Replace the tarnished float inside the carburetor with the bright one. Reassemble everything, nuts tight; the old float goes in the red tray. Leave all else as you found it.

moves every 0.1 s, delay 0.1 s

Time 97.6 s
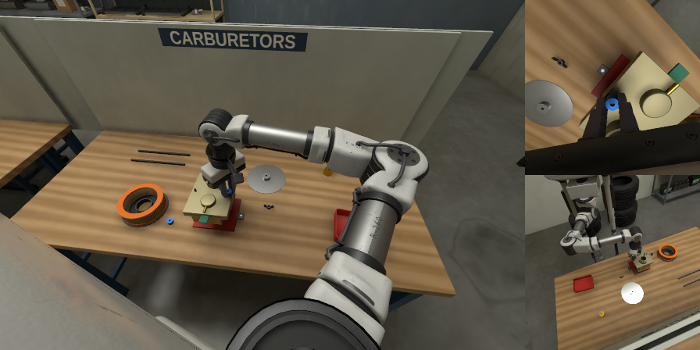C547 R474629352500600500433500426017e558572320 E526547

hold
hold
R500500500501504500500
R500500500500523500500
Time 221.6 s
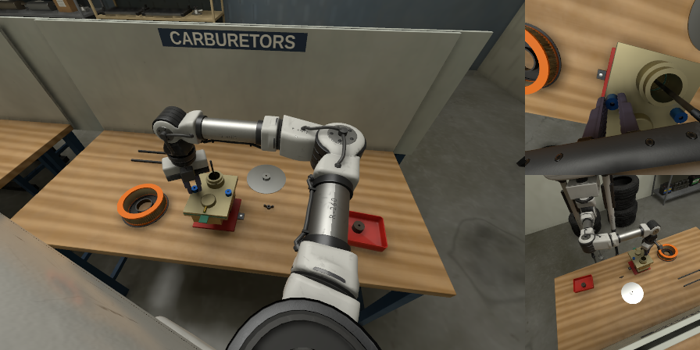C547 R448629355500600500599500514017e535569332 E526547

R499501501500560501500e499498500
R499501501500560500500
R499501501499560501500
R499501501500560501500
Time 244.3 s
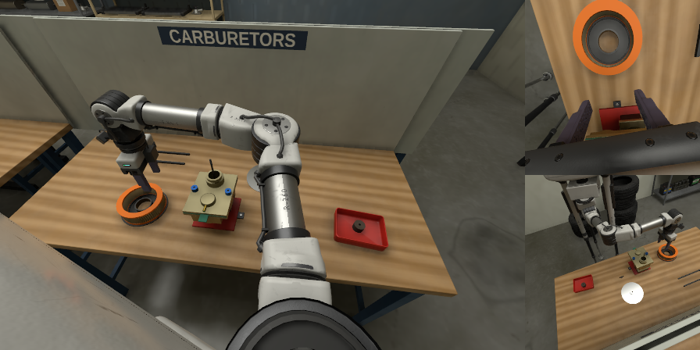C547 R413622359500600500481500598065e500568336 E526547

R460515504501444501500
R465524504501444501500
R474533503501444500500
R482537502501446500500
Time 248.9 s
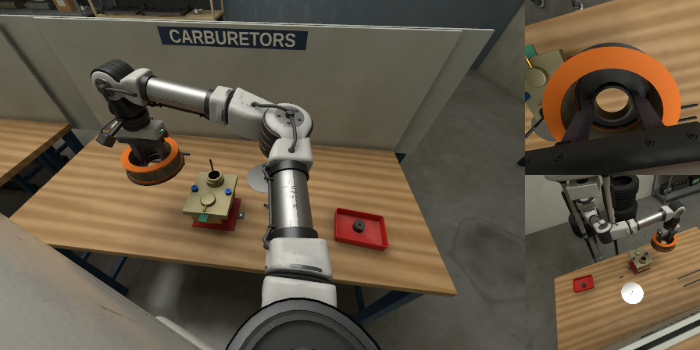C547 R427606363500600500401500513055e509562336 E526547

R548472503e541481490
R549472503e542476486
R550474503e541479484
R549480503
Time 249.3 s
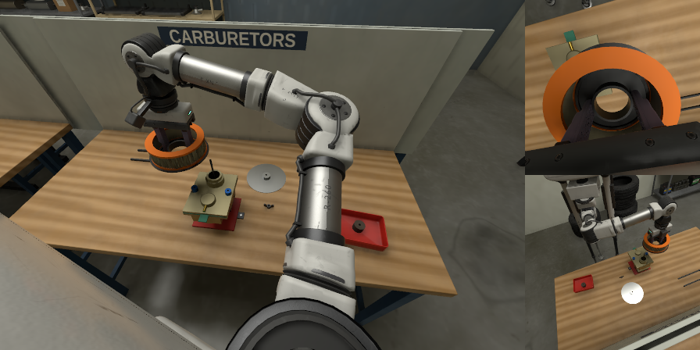C547 R449594364500600500401500513055e530553330 E526547

R541501503
R532523503
R518537501
R507539501
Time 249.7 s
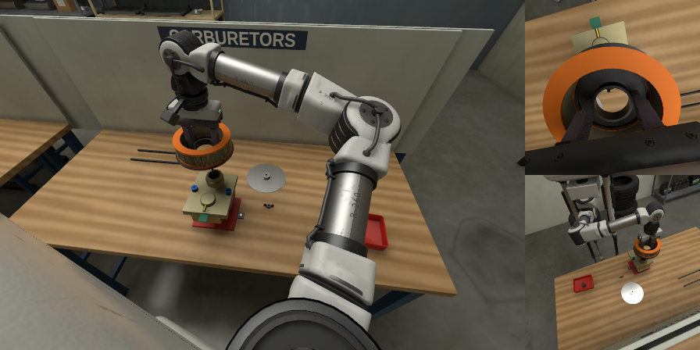C547 R462600364500600499401500513055e542556326 E526547

R500538500
R500537500501500500500
R500533500
R500527500
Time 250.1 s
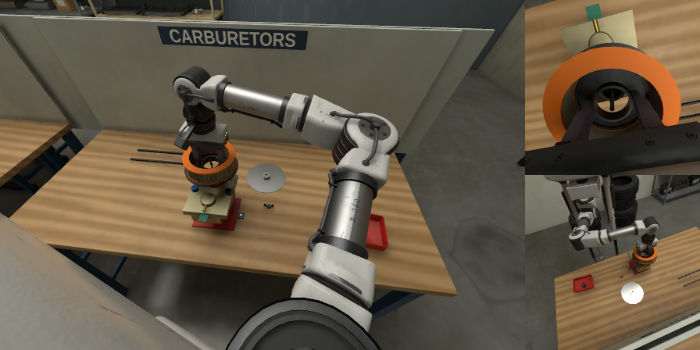C547 R463615364500600500401500513055e544563327 E526547

R500516500
hold
hold
hold
R499500500
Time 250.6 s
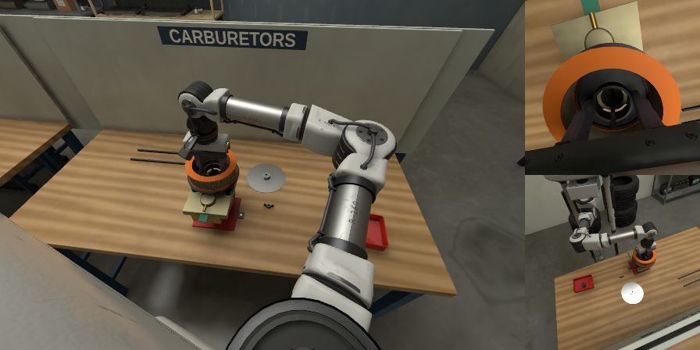C547 R463619364500600500401500513055e544566327 E526547

R500501500
R500503500
R500505500
R500507500
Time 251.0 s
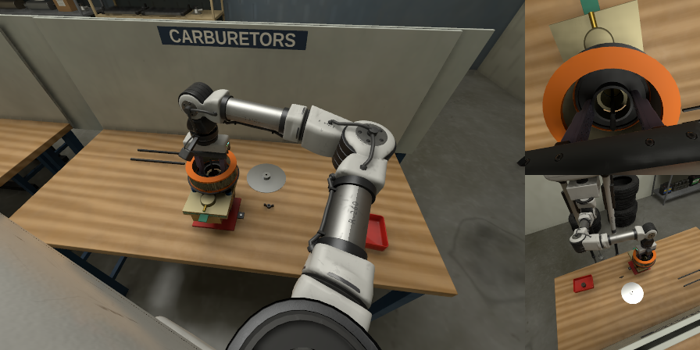C547 R463620364500600500401500513055e544566327 E526547

R500507500
R500505500
hold
hold
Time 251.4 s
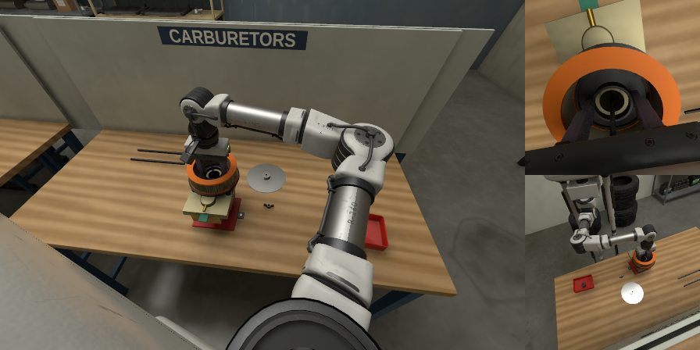C547 R462623365500600500401500513055e544567328 E526547

R500501500500500500510
R500501500500500500509
hold
hold
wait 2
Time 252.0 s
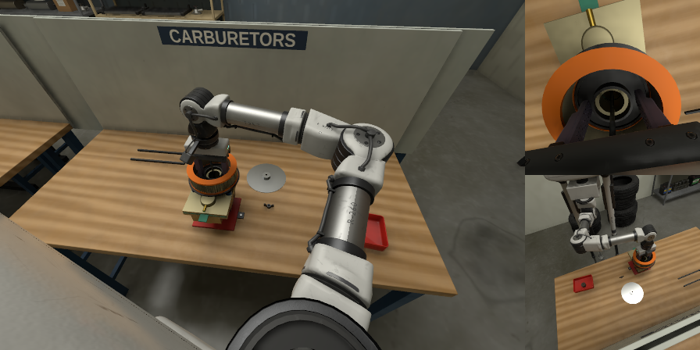C547 R462623365500600500401500513065e544567328 E526547

R500493500
R500481500
R500470500
R500464500
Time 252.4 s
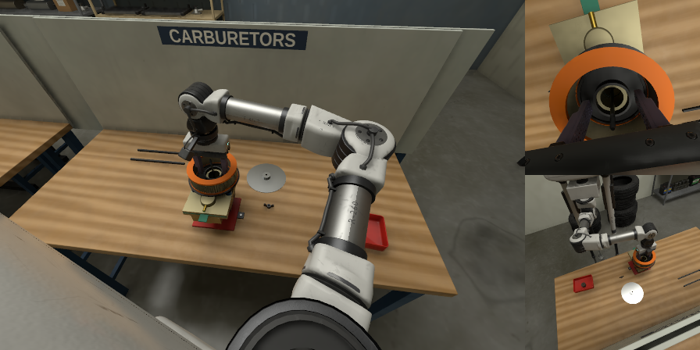C547 R462616365500600500401500513064e544564327 E526547

R502458501
R506451504
R515451511500500500486
R526460519
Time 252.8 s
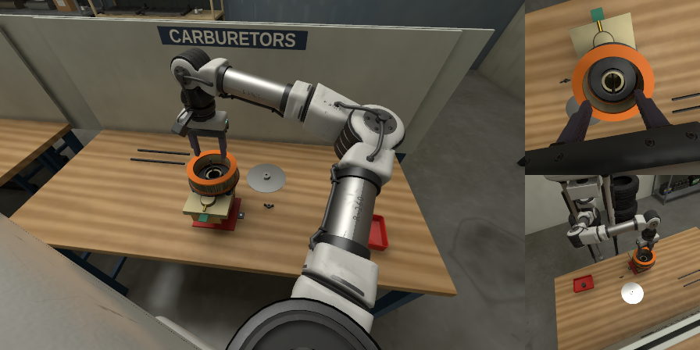C547 R465598367500600500401500513064e544555326 E526547

R536477527
R542496532
R544512534
R543522533
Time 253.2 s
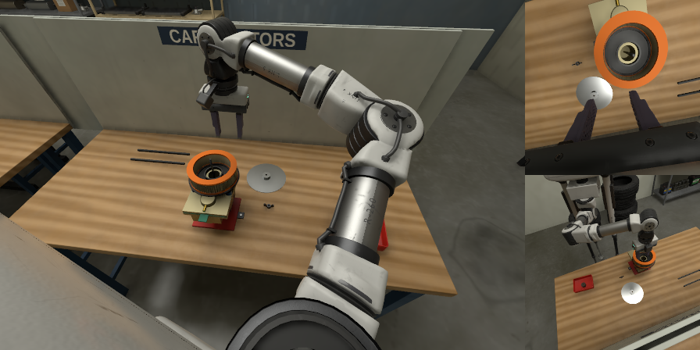C547 R481594378499600500401499513050e549555323 E526547

R540529531
R537535528
R533542524
R527547520
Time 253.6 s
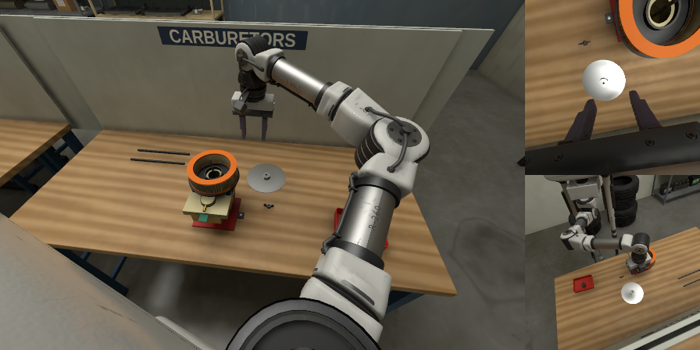C547 R495605389499600499401499513050e553560322 E526547

R520552516
R514555511
R509557507501500499500
R504557504
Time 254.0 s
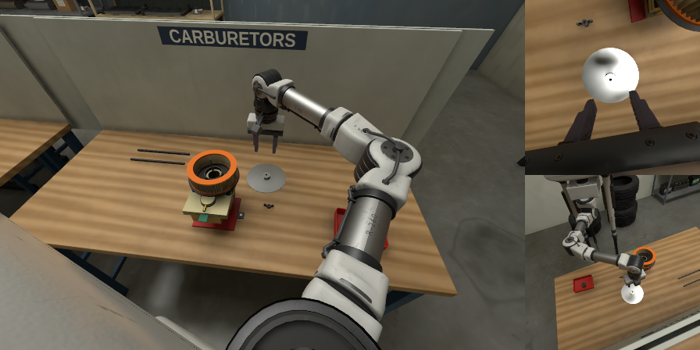C547 R503630394500600499401500513050e556574322 E526547

R501551501
R500541500
R500526500
R500512500
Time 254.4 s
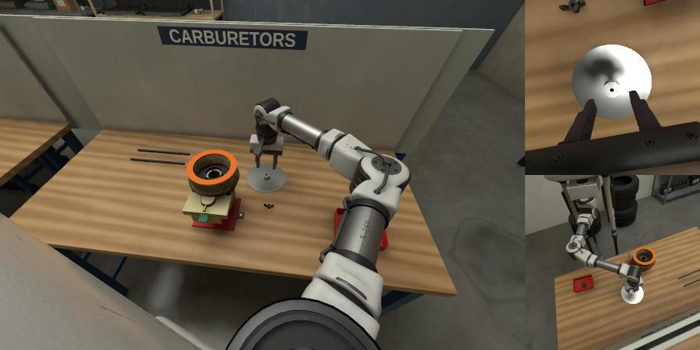C547 R503646395500600500401500513050e556581322 E526547

hold
hold
R500508501
R501516501
R501521500
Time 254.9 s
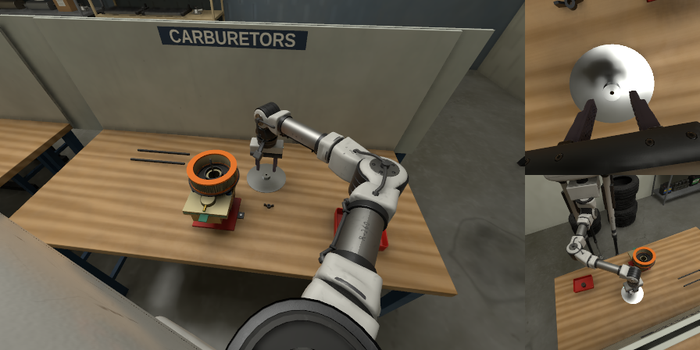C547 R503650395500600500401500513050e555584322 E526547

R500519500
R500515500
R500510500
R500506500
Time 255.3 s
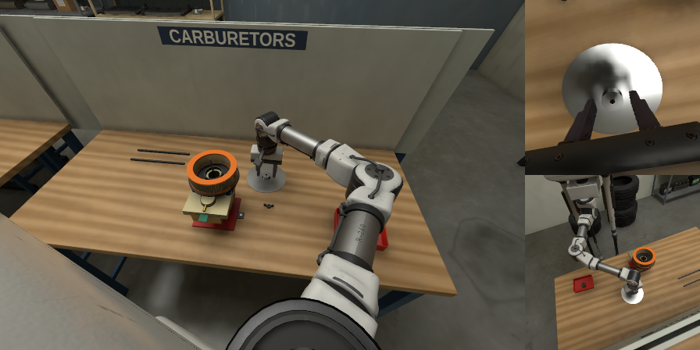C547 R504657395500600500401500513050e555587322 E526547

R500504500
hold
hold
R500500500500500500460
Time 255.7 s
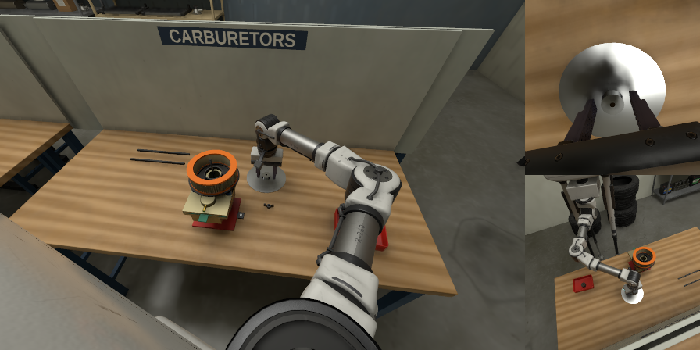C547 R504658395500600500401500513050e555587322 E526547

R500500500500500500460
R500500500500500500460
R500500500500500500460
R500500500500500500490
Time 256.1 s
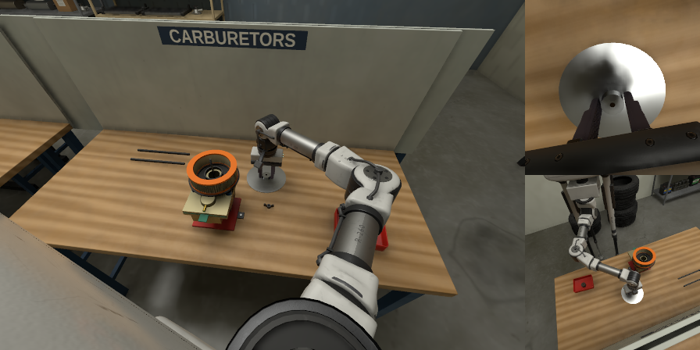C547 R504658395500600500401500513032e555587322 E526547

R500500500500500500490
R500500500500500500490
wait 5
R500486500
R500470500
R499453500e503480500
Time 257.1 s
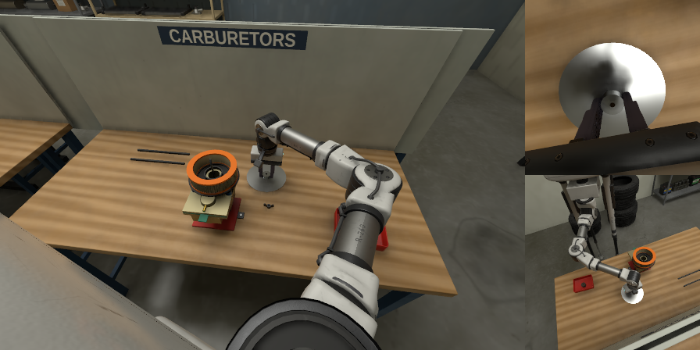C547 R504655395500600500401500513031e555587322 E526547

R499445499
R500442500
R500441500
R498442498
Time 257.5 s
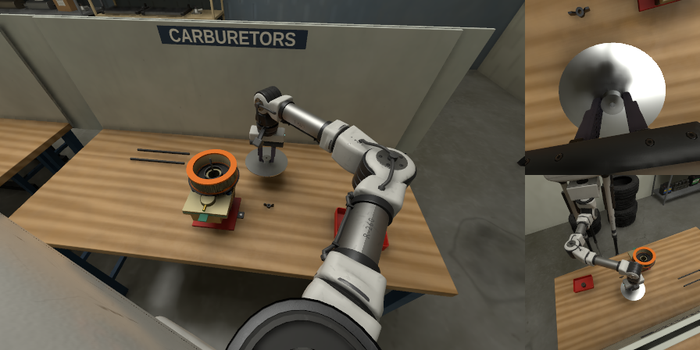C547 R504630395500600500401500513031e556574322 E526547

R494443495
R488446491
R480450486
R472458479
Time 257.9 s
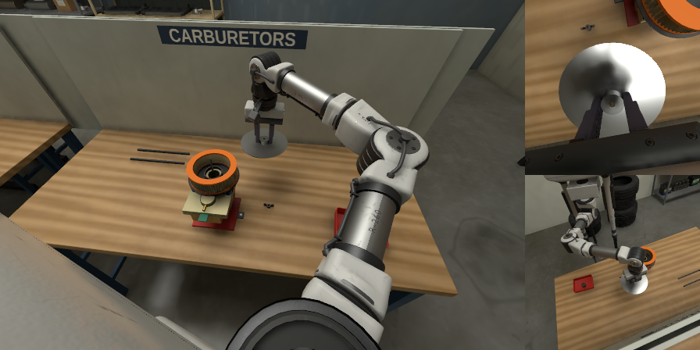C547 R500610392500600500401500513031e555565321 E526547

R465466473
R460476469
R456484468
R454489467
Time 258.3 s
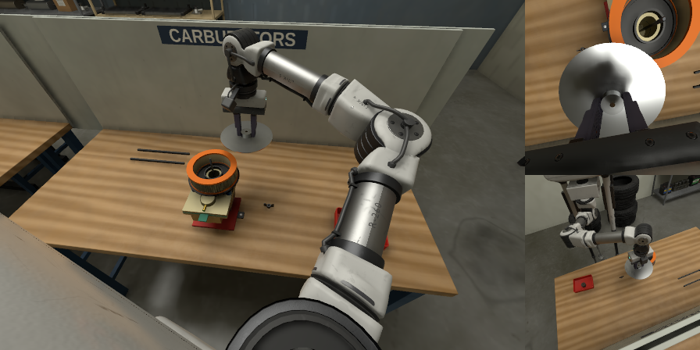C547 R486598382501600501401500513031e551557322 E526547

R455492466
R456498467
R460505470499500501500
R474515480e490509508
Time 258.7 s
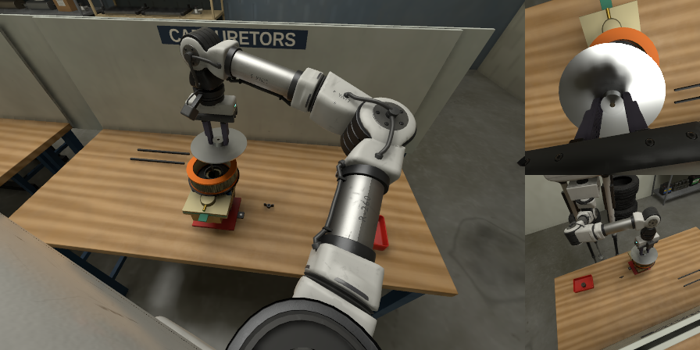C547 R466596367500600501401500513031e543554325 E526547

R489521491
R498517499
hold
hold
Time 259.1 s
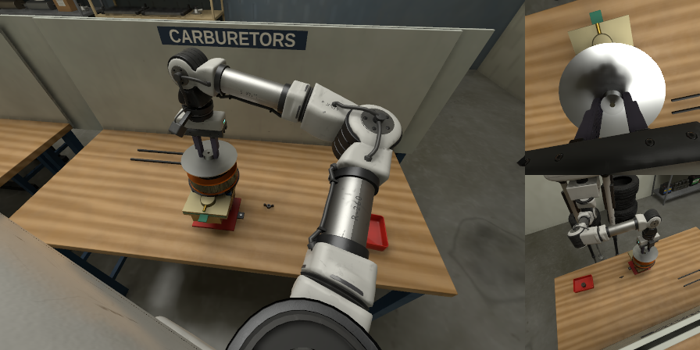C547 R462603365500600500401500513031e542558327 E526547

hold
R501500500
R502502500
R501504500
R501506500
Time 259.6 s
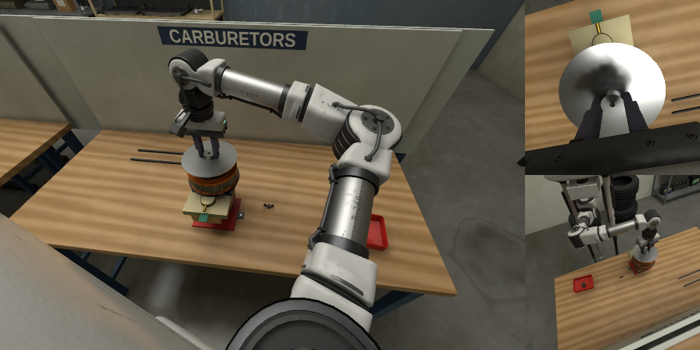C547 R463604365500600500401500513031e543558327 E526547

R500510500
R500514500
R500520500
R500524499
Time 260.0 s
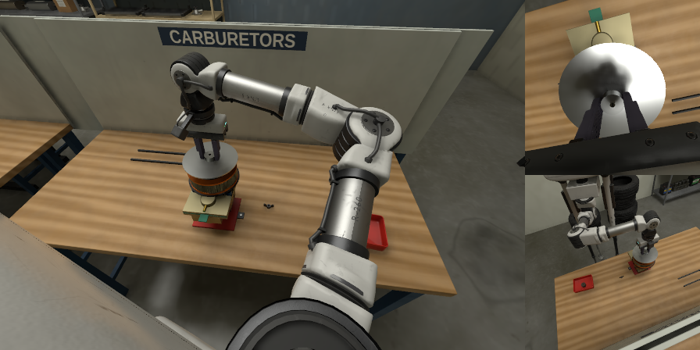C547 R463605366499600501401499513032e543559327 E526547

R500525499
hold
hold
R500515499
R500506499
